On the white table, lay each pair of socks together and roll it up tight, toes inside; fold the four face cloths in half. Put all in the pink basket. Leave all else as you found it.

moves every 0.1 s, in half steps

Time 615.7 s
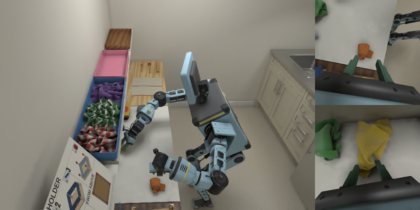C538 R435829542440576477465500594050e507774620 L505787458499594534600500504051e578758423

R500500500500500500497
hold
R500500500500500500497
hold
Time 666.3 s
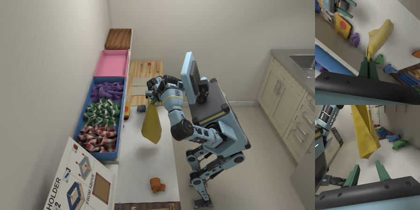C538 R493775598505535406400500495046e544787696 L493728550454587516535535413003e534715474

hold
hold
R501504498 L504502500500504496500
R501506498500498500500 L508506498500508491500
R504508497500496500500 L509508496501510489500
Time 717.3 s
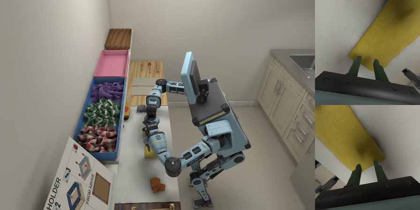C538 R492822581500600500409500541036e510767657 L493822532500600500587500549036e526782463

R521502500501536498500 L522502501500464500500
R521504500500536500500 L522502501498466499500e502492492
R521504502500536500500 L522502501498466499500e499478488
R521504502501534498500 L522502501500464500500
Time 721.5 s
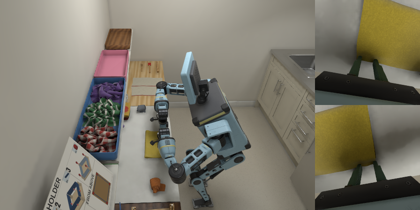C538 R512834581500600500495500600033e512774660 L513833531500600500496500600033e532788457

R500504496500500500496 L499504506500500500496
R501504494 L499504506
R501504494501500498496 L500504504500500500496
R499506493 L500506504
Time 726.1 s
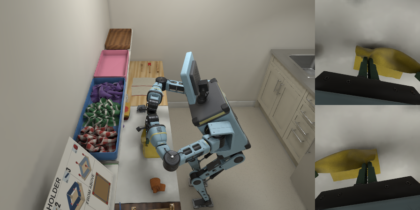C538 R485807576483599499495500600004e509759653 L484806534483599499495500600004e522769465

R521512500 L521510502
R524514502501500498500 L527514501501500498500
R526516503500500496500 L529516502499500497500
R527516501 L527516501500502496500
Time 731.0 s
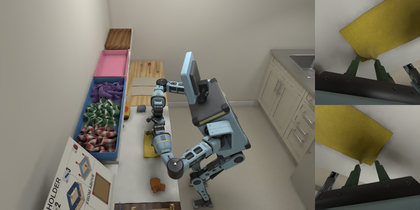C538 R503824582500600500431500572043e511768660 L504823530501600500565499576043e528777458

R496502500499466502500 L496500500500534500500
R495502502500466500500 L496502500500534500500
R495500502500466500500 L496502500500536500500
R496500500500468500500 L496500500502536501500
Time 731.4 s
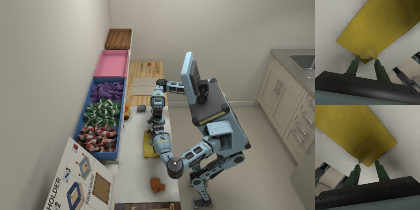C538 R502824582500600500415500552043e511768660 L503823530501600500583499556043e528777458

R496502500500468500500 L496500500502534501500
R496502500500466500500 L495500497500534500500
R495500502500466500500 L495502497500536500500
R495500502500466500500e499492497 L496500500500536500500
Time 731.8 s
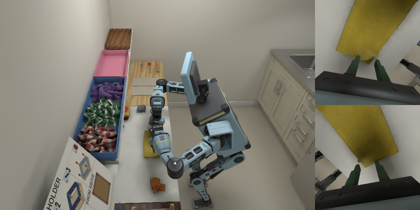C538 R501824582500600500404500529043e511768659 L502823530501600500595499532043e528777458

R496500500499468502500 L496500500500534500500
R496500500499468502500 L496500500500534500500
R496502500498468499500 L496502500500534500500e498492499
R496500500498474499500 L496500500499528502500
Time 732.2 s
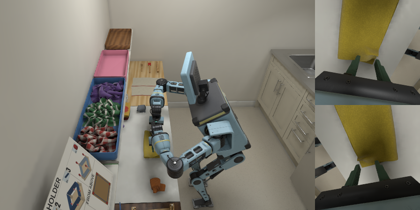C538 R500824582500600500400500505043e511767659 L501823530501600500600499507043e528776458

R497500501500482500500 L496500498499518502500
L500500500500508500500
R498500499500498500500
hold
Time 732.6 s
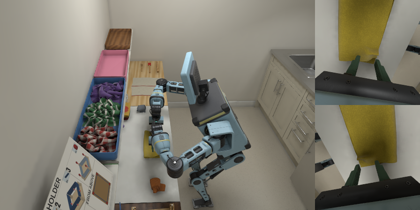C538 R500824582500600500400500499043e511767659 L500823530500600499600500501043e528775458

R500500500
hold
R500502496 L498502504
R501502489 L497502510
R500502484 L499502515502502501500
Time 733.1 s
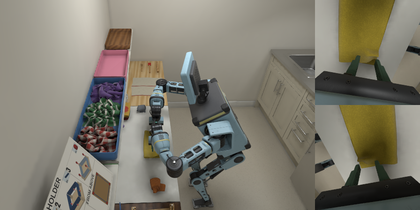C538 R500824581500600500400500499043e511768658 L500824531500600499600500501043e527775459

R500502479 L499502520
R501504478 L497504519
R501504478 L497504519
R501502478 L498504521
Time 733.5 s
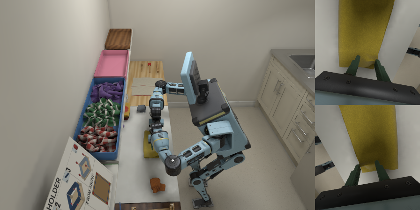C538 R500825576500600500400500499043e509768654 L500824536500600500600500501043e525776462

R500502479 L497504519
R499506481 L499508515
R500512487 L499512511
R499516493 L498516508
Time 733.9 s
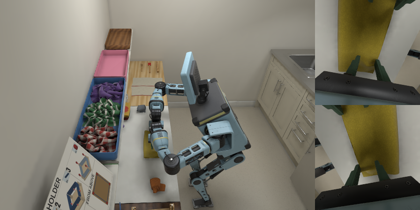C538 R500827572500600500400500499043e508769650 L499826539500600500600500501043e524777465

R499520497e499502497 L500518504
R500520500 L500518500
R500516504 L500516496
R501508512 L499508488
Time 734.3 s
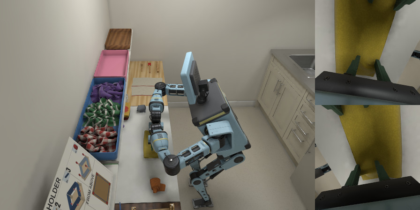C538 R500831573500600500400500499043e508770650 L499830538500600500600500501043e524779465

R501502519 L500502484
R499500522 L501500480
R499502522 L501500480
R499502522 L500500479
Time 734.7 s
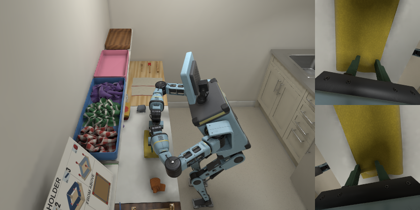C538 R500831577500600500400500499043e509771654 L499830534500600500600500501043e526779462

R499500522 L500500479
R499500522 L500502479
R499500522 L500502479
R499500522 L500500479
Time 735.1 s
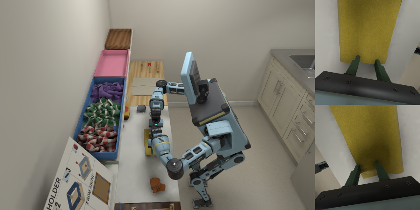C538 R500831582500600500400500499043e511771659 L499830529500600500600500501043e528779458

R500500521 L500500479e509490482
R499502518 L500500484
R501502512 L499500488
R499500506 L500500496
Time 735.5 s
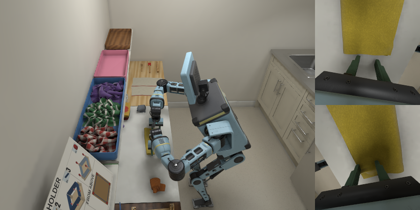C538 R500831586500600500400500499043e512771662 L499830526500600500600500501043e530778456

hold
hold
hold
L501496503500498500500
L503490504500496500500
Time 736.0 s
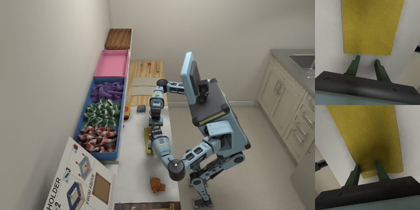C538 R499831586500600500400500499043e512771663 L499830527500600500600500502043e530778456

L505486507500496500500
L507484508500494500500
L508486511500494500500
L509490514500496500500
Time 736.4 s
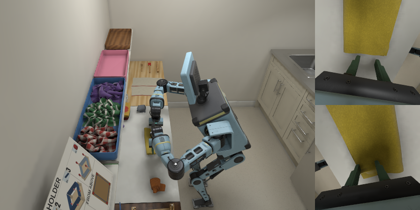C538 R499831586500600500400500499043e512771662 L501827529500600500600500506043e529777456

L509496516500496500500
L510498519500494500500
L510502519500494500500
L510502519500496500500
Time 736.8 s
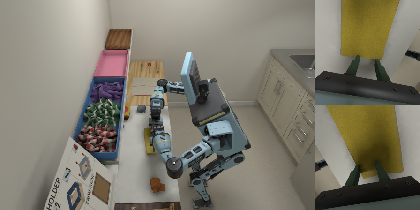C538 R499831586500600500400500499043e512771662 L503826533500600500600500509043e527777459

L510504519500496500500
L509506516500496500500
L507512513500496500500
L503516506
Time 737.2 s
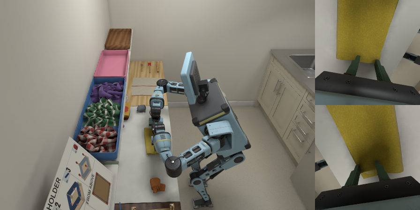C538 R499831586500600500400500499043e512771662 L504828536500600500599500512043e526778462

L501514503
L500510500
L500506500
hold
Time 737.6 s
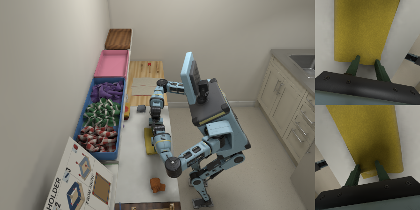C538 R499831586500600500400500499043e512771662 L505830536500600500599500512043e526780462

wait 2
L500502500
L500506500
L500508500
L500508500
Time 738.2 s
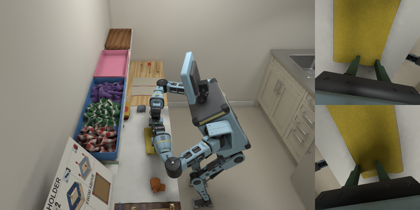C538 R499831586500600500400500499043e512771662 L504831536499600500599500512043e526780462

L500506500
L500506500
L500508500
L500500500
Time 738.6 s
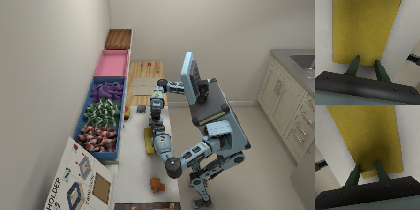C538 R500831586500600500400500499043e512771662 L504832536499600500599501512043e526781462

hold
hold
hold
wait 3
R497496501500496500500
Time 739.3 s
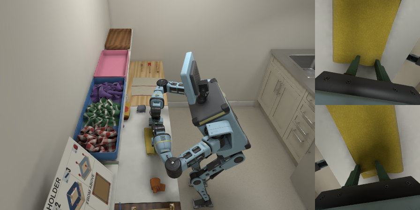C538 R499831586500600500400500499043e512771662 L505832536499600500599501512043e526781462

R496494503500492500500
R496496507500492500500
R498498512
R499500515500496500500
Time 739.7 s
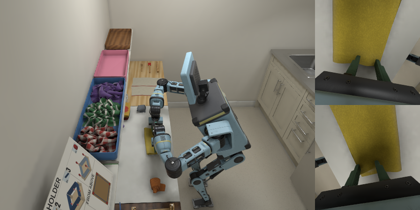C538 R499830588500600500400500494043e513770664 L505832536499600500599501512043e526781462

R498500517
R496500516500496500500
R496500516
R496502516500496500500
